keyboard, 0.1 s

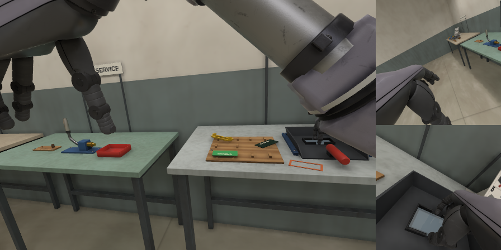R 578 359 846, -9 100 3, 41 1 91, 27, tips 15 18 125, 23 75 125, 5 44 74, -11 40 66, -27 37 59. L -158 39 221, -15 97 19, 98 17 -9, 96, tips 15 12 123, 26 -105 124, 5 -106 125, -16 -106 122, -40 -102 103. Base. Camera 371, -3 26 96, 100 10 0

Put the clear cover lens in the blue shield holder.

R> a2 r9 s3 i2 e1
